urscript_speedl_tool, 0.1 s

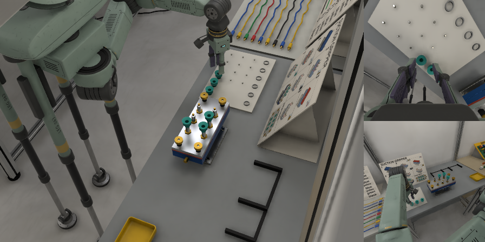R 48 1112 1224, 0 100 -1, 35 -1 -94, 39. Base. Camera 2029, -6 75 66, 100 8 0

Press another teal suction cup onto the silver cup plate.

speedl(in_tool([0.012, -0.016, 0.042, 0.00, 0.00, 0.00]), a=5)
rq_move(172)
set_base([0.000, 0.000, 0.00])
